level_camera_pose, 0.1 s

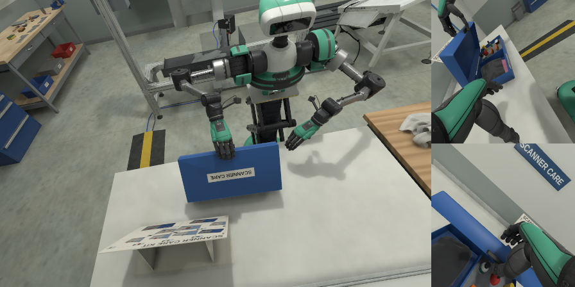R -42 669 478, 5 97 -23, 24 -23 -94, 56, tips 15 11 124, 21 82 126, 4 83 125, -13 83 122, -28 85 109. L 293 814 606, 0 100 0, 96 0 29, 96, tips 15 12 123, 21 -106 124, 4 -106 125, -13 -106 122, -28 -103 103. Base. Camera 1781, -11 78 61, 99 14 0
R490667370505597477524477406056t500500500i500500500m500500500r500500500l500500500 L573703402500600500596500529096t500500500i500500500m500500500r500500500l500500500 B500500500

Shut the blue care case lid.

R490670375508596472527471408055 Lt500500501m500501501l500499499
